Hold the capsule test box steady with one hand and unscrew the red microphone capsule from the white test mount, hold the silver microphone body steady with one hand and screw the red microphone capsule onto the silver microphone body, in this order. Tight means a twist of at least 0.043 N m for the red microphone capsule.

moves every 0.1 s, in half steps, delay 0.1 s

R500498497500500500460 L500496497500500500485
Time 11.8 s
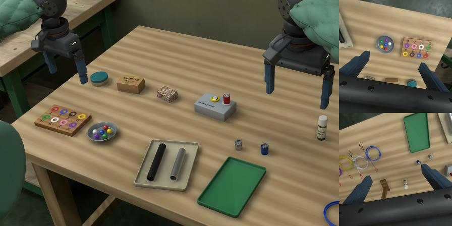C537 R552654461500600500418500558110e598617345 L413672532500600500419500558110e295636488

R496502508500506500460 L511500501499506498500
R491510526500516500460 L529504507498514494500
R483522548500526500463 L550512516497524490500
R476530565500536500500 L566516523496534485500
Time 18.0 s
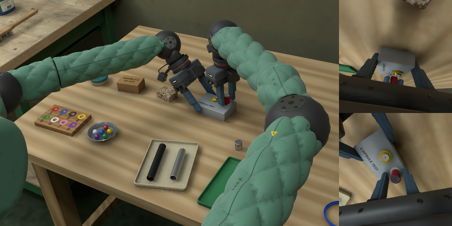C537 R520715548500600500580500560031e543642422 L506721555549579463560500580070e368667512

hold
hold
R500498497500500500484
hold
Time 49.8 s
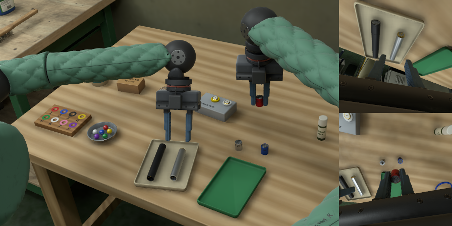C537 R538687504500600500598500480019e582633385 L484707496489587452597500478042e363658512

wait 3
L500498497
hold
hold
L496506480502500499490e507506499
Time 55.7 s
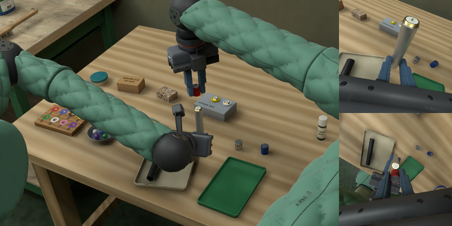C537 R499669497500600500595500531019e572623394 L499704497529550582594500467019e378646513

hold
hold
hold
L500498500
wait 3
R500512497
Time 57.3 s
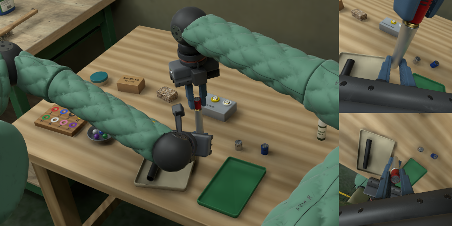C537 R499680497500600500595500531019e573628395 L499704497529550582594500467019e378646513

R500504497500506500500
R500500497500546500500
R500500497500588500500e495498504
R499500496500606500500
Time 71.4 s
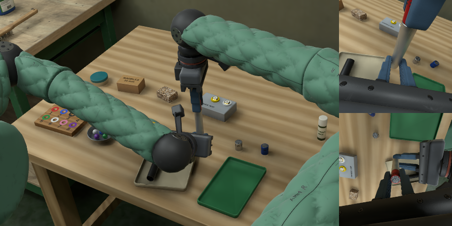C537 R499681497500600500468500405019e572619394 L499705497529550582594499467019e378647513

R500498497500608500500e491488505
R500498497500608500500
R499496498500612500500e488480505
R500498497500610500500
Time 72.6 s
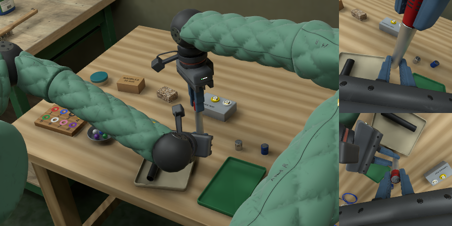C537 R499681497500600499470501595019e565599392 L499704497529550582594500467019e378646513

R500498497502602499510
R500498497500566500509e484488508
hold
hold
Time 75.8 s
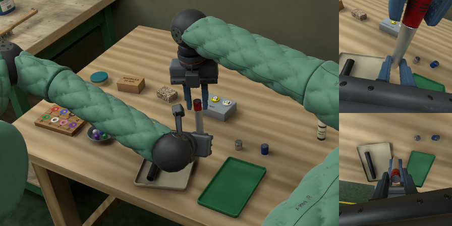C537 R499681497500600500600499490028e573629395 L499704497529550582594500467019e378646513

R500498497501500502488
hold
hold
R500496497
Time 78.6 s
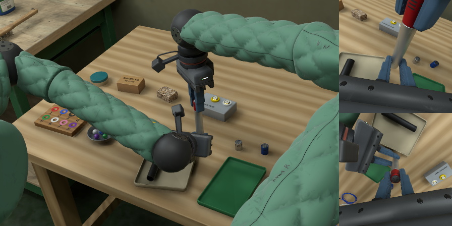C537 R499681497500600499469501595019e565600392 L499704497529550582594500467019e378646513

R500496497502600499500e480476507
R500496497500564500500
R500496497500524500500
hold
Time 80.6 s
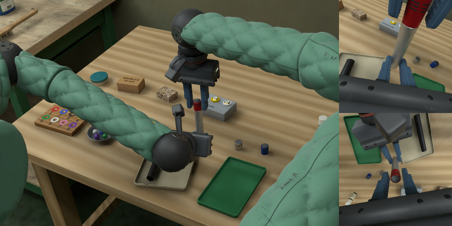C537 R499681497500600500404500528028e569608392 L499704497529550582594500467019e378646513

R500496497500394500500e505534509
R500498497500394500500
R500496497500390500500e503536510
R500498497500392500500
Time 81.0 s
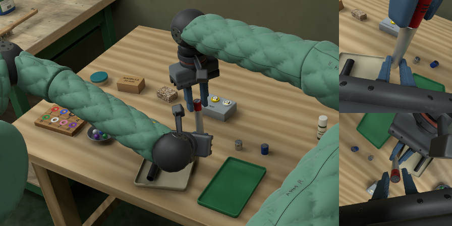C537 R499681497500600500414500449028e571614393 L499704497529550582594500467019e378646513

R500496497500390500500e502530509
R502498496500392500500
R500496497500392500500e502532509
R500498497500394500500
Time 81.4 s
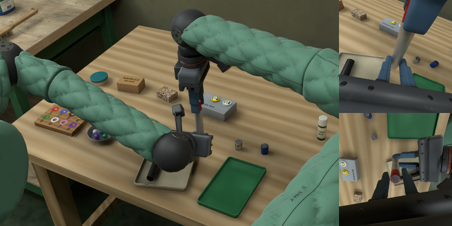C537 R499681497500600500479500402028e572620394 L499704497529550582594500467019e378646513

R500496497500392500500e499532511
R500498497501390502500e501526507
R500496497501392502500
R500496497500392500500e499528508
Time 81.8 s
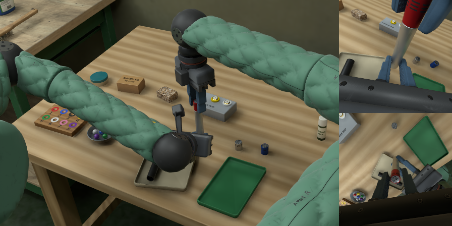C537 R499681497500600500558500419028e573624394 L499704497529550582594500467019e378646513

R500498497500394500500
R499498498500400500500e496526511
R500498497500440500500
R499496496500478500500
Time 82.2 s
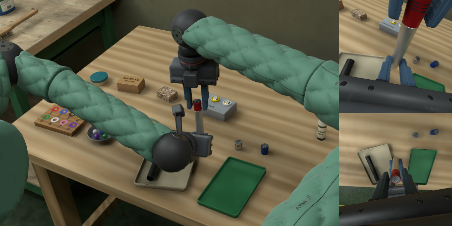C537 R499681497500600500598500480028e573628395 L499704497529550582594500467019e378646513

hold
R500496497500500500488
hold
hold
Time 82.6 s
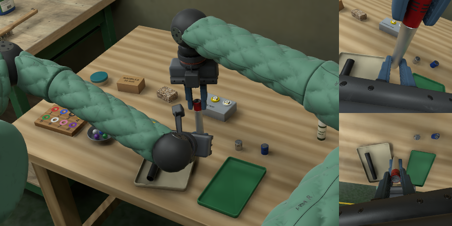C537 R499681497500600499599500484020e573628395 L499704497529550582594500467019e378646513

R500498497500502500495
R500498497500508500500
R500498497502544499500e497498503
R500496497502584499500
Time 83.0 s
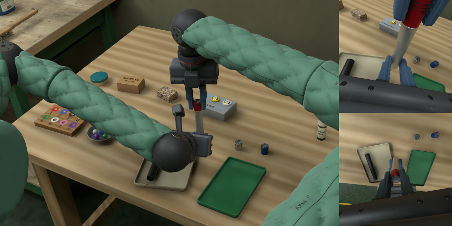C537 R499681497500600499597500478019e573628395 L499705497529550582594500467019e378646513

R500496497500602500500e495494504
R500496497500604500500
R500498497500602500500e492492506
R500498497500604500500
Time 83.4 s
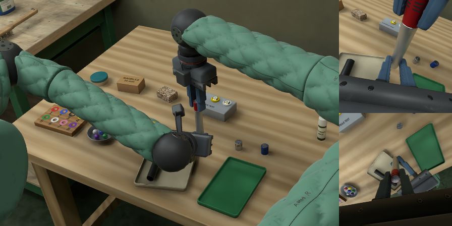C537 R499681497500600500563500423019e573625394 L499704497529550582594500467019e378646513

R500496497500602500500e492492506
R499496496500602500500
R499496496500606500500e493486504
R500498497500604500500
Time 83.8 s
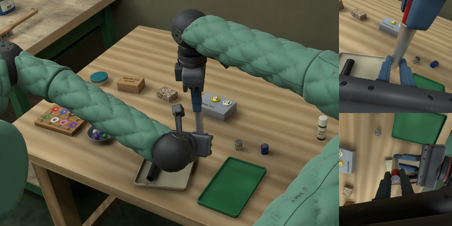C537 R499681497500600500479500402019e572621394 L499704497529550582594500467019e378646513

R500496497500602500500
R500498497500604500500e491488505
R500498497500604500500
R500496497500602500500e491486505
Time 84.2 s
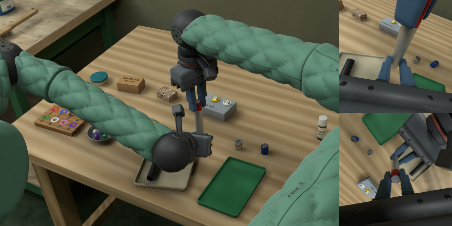C537 R499681497500600500416500446019e571616393 L499705497529550582594500467019e378646513

R500496497500602500500
R500496497500606500500e490486506
R500498497500602500500
R500496497501604502500e488482505
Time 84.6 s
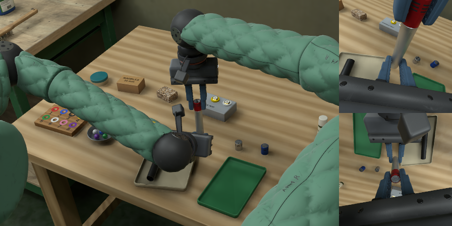C537 R499681497500600500402501521019e569610393 L499704497529550582594500467019e378646513

R499496496501604502500
R499496496500606500500e485482507
R500498497500606500500
R500496497500600500500e484480506
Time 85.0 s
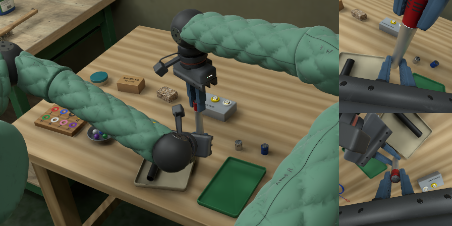C537 R499681497500600500447501585019e567604392 L499704497529550582594500467019e378646513

R500496497500584500500
R500496497500570500500
R500498497500556500500e489494509
R500496497502546499500
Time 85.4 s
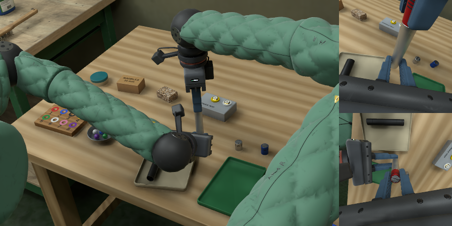C537 R499681497500600499505501600019e564598392 L499704497529550582594500467019e378646513

R499496496500534500500
R499498496501526502500
R500498497500520500500
R502496499500514500500
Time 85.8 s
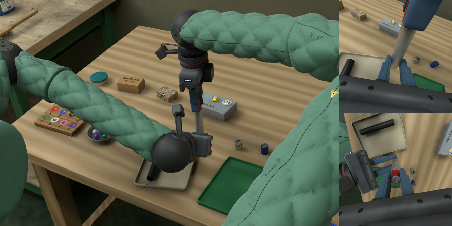C537 R499681497500600500529500596020e563595391 L499704497529550582594500467019e378646513

R500496497500510500500
R500496497500508500500
R500496497500508500500e492502509
R500496497500508500500e492502509
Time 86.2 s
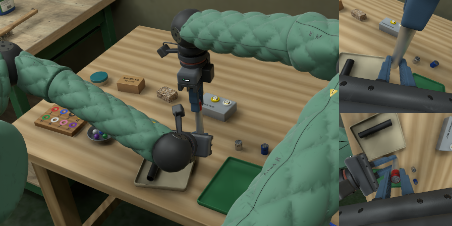C537 R499681497500600499536501593020e563595391 L499704497529550582594500467019e378646513

Re498510510
hold
hold
hold
hold
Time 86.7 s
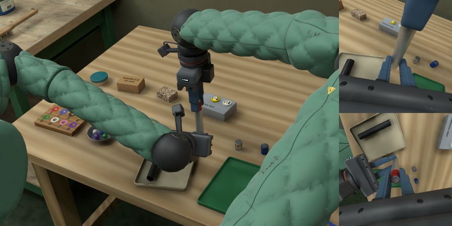C537 R499681497500600499538501592019e562594391 L499704497529550582594500467019e378646513

R500496497502500499521
hold
hold
hold
R500494497
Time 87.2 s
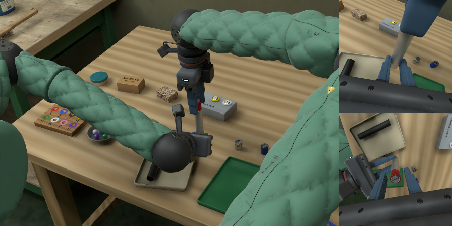C537 R499681497500600500538500593040e562593391 L499704497529550582594500467019e378646513

R500480497
R502460496
R512442490
R527436483e509488479
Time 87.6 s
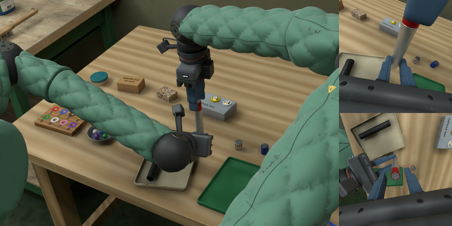C537 R499678497500600500538500592040e562592390 L499704497529550582594500467019e378646513

R551450470e524494467 L498498494494500502500
R575472458e541506455 L494500492485500504500
R586484454e547512450 L492502491477500506500
R588486455e544514450 L488504489471498509500
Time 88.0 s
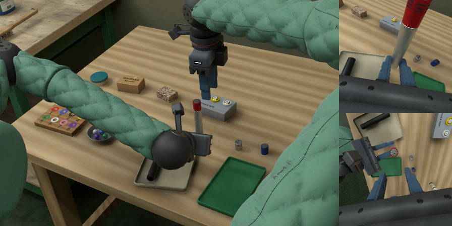C537 R509667491500600500538500592040e568588380 L498705497528555579594499467019e377646513

R579486457e540514454 L485506489469498510500
R573488460e535516458 L484506487466498510500
R563490466e529516466 L486504486465498511500
R551490473e522516476 L486504486466498510500
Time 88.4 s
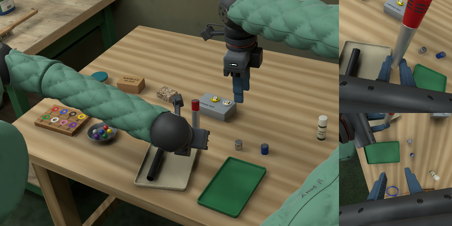C537 R525665483500600500538500592040e577589367 L496707495523571567595499468019e371646513

R539492478e516512484 L484502487466498510500
R527494483 L484504487464498510500
R514494491 L486504486466500510500
R505496496 L484502484466500510500
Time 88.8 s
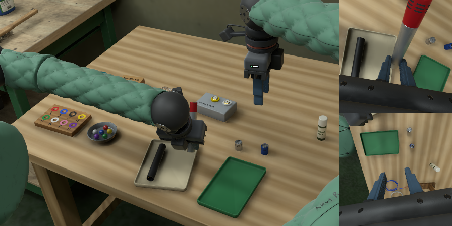C537 R536663478500600500538500592040e581590360 L492708492515589543596498470019e367647513

L484500484466498510500e493508498
Re499510514 L486500486466498510500e494508500
L484500484466498510500
L486498483466498510500
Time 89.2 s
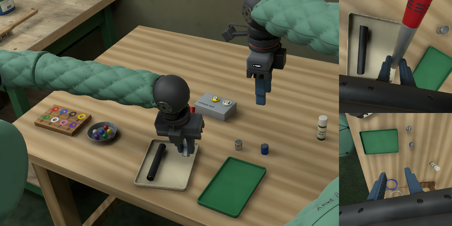C537 R537663477500600500538500592040e581589360 L489709489508598518596498472019e364648513

L484496484466498510500
L484500484466498510500
L484498484466498510500
L486496486466500510500
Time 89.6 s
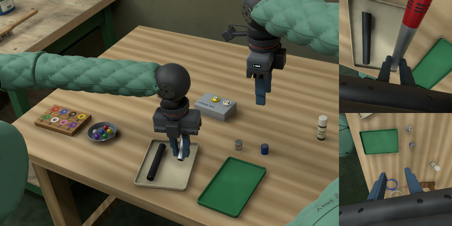C537 R537663477500600500538500592040e581590360 L486710486500600493596498474019e361652513

L487498485468500509500
L488496486469498510500e506518500
L488496489474498509500
L490498488475500508500
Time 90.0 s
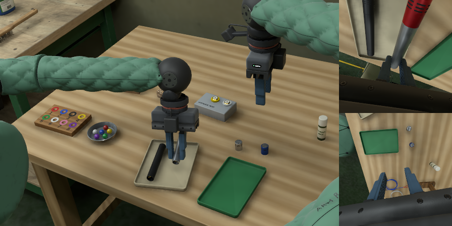C537 R537663478500600500538500592040e581590360 L483710483494595468597498475019e360655512

L491510489480500507500
L492520491484500506500
L495530494490498503500
L499536496
